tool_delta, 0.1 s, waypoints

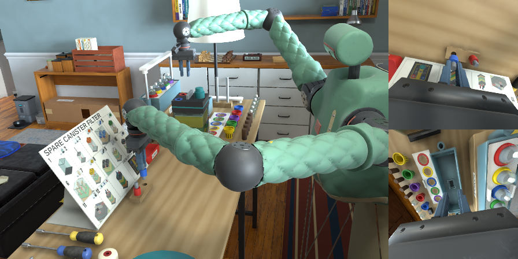R -69 442 1750, 0 100 0, -97 0 24, 22. L -222 617 1146, 0 100 0, -27 0 -96, 13. Base. Camera 717, -2 39 92, 100 5 0

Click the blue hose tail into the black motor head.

R501500499500500500500 L503473443500500500488 B500500500
